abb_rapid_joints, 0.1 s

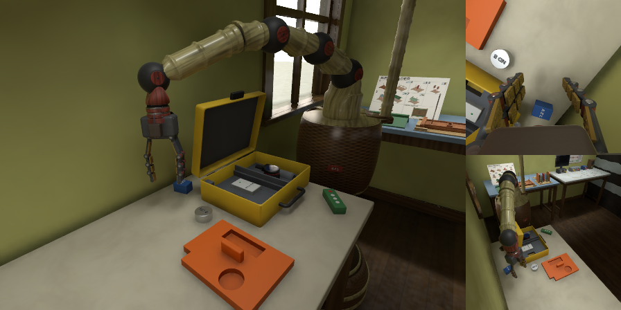R joints 38 62 6 42 5 68 -56, 710 -491 118, 8 5 -100, 28 -96 -3, 72. Torso joints 266. Base. Camera 1261 -68 454, -86 -33 -38, -35 94 -2
MoveAbsJ [37.6,62.2,6.2,42.1,5.4,67.6,-55.9], vmax, fine, tool0;
g_MoveTo 72.2;
Set_torso [266.5];
Set_base [0.0,0.0,0.0];

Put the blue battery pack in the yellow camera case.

MoveAbsJ [41.5,58.4,8.7,46.3,7.0,62.8,-51.4], vmax, fine, tool0;
